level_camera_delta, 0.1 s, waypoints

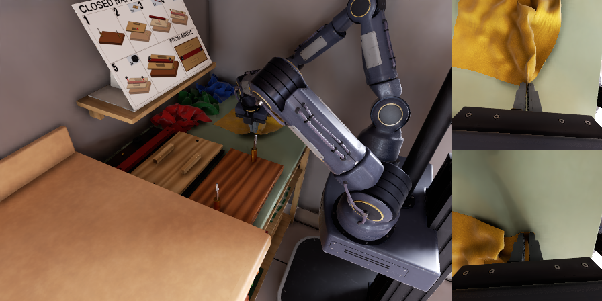R 269 667 1129, 0 100 0, 89 0 -45, 8. L 114 621 941, 15 94 30, 89 0 -45, 3. Base. Camera 680, 1 61 79, 100 -1 0

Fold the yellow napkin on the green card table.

R501502500499500500498 L500500500500500500502 B500500500
